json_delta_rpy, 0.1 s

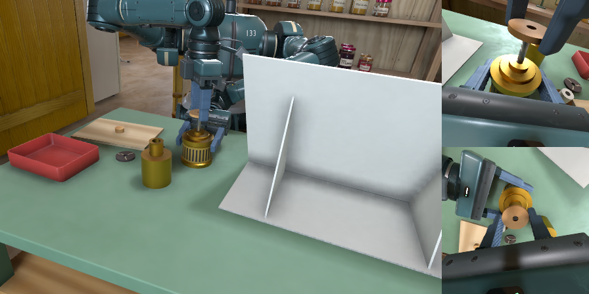R 515 -129 129, 0 -1 -100, 96 28 0, 45. L 522 -132 53, 90 -36 -24, -37 -93 0, 74. Base. Camera 1154 -183 364, -88 15 -45, 13 99 9

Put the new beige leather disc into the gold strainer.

{"right": {"position": {"x": 0.0, "y": 0.0, "z": -5.0}, "grip": 0.39}, "left": {"grip": 0.57}}
